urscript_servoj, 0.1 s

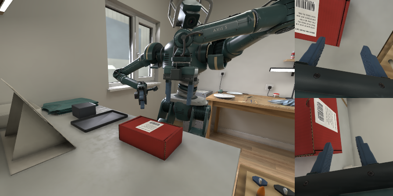R joints 35 58 -89 136 -44 -42 5, 362 -66 947, 75 62 -24, 24 8 97, 45. L joints 110 42 -113 109 101 -76 -115, 435 170 1013, 1 -1 -100, -3 100 -1, 70. Torso joints 437. Base. Camera 894 382 1127, -77 -60 -22, -62 79 2
servoj([0.6128, 1.0204, -1.5537, 2.3661, -0.7648, -0.7255, 0.0886]) # right
rq_move(150) # right
servoj([1.9209, 0.7292, -1.9799, 1.8978, 1.7649, -1.3229, -2.0150]) # left
rq_move(92) # left
set_torso([0.437])
set_base([0.000, 0.000, 0.0000])

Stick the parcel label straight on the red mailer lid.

halt
